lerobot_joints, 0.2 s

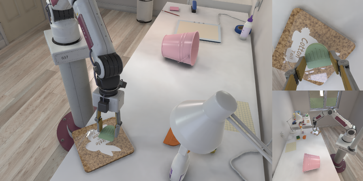R joints -3 53 74 -9 48 -126, 678 -3 71, 11 -12 -99, 71 71 -1, 58. Camera 1178 -141 747, -66 33 -68, 44 90 2
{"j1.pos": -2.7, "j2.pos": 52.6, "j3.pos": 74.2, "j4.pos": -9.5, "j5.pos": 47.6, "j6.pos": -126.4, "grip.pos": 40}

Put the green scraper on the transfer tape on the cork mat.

{"j1.pos": -1.0, "j2.pos": 56.6, "j3.pos": 70.1, "j4.pos": -9.7, "j5.pos": 47.0, "j6.pos": -127.9, "grip.pos": 36}
